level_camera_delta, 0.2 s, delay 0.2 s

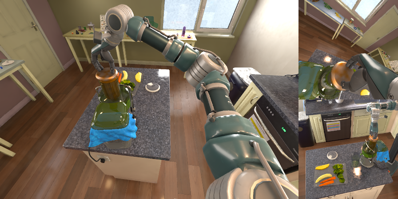R -195 286 478, 0 100 1, -93 0 37, 47, tips 15 15 124, 24 77 125, 7 77 125, -10 41 66, -22 39 59. Base. Head -28 45. Camera 724, 0 71 71, 100 0 0

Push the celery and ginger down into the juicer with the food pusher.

R500510501499500499501t500502500i500501501m500503501r500500499l500500500 B500500500
